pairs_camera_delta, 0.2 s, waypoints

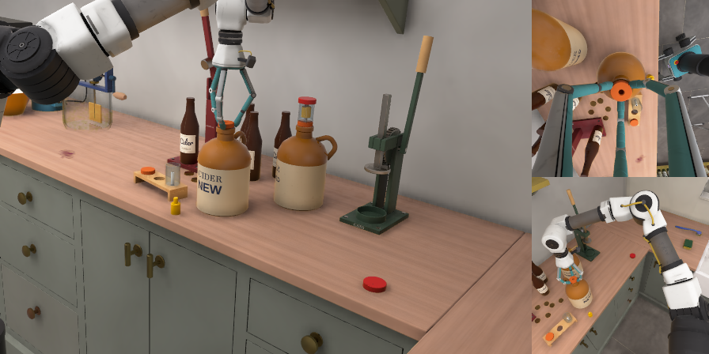R -101 -140 1494, -6 94 33, -97 1 -23, 34, tips 0 -22 198, 21 13 199, -20 13 198. Camera 598, 7 -94 -33

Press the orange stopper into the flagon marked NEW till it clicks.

position x=+0 y=+12 z=+2 grip=-14 thumb thumb_x=+0 thumb_y=+28 thumb_z=-10 index index_x=-38 index_y=-22 index_z=-19 middle middle_x=+38 middle_y=-23 middle_z=-19
